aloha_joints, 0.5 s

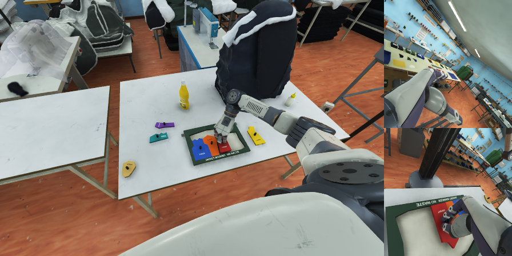R joints 37 47 -47 65 94 -94 -117, 461 -354 43, -2 1 -100, -55 84 2, 1, tips 15 35 124, 24 49 125, 6 54 125, -10 42 59, -22 41 53. L joints 47 30 36 133 -63 -88 70, 211 649 635, 31 94 -15, 94 -33 -12, 96, tips 15 12 123, 21 -106 124, 4 -106 125, -13 -107 122, -28 -104 102. Torso joints 681. Head -24 52. Camera 119 -30 710, 56 -25 -79, -40 -92 0
[0.816, 0.526, 0.632, 2.323, -1.096, -1.530, 1.214, 1.00, 0.015, 0.012, 0.123, 0.021, -0.106, 0.124, 0.004, -0.106, 0.125, -0.013, -0.107, 0.122, -0.028, -0.104, 0.102, 0.651, 0.822, -0.821, 1.137, 1.642, -1.645, -2.051, 0.01, 0.015, 0.035, 0.124, 0.024, 0.049, 0.125, 0.006, 0.054, 0.125, -0.010, 0.042, 0.059, -0.022, 0.041, 0.053, 0.681, -0.410, 0.908]

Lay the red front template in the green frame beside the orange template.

[0.816, 0.526, 0.633, 2.324, -1.095, -1.530, 1.214, 1.00, 0.015, 0.012, 0.123, 0.021, -0.106, 0.124, 0.004, -0.106, 0.125, -0.013, -0.107, 0.122, -0.028, -0.104, 0.102, 0.644, 0.811, -0.824, 1.124, 1.635, -1.633, -2.059, 0.00, 0.015, 0.040, 0.123, 0.023, 0.047, 0.124, 0.006, 0.050, 0.123, -0.010, 0.042, 0.059, -0.021, 0.041, 0.053, 0.682, -0.409, 0.908]
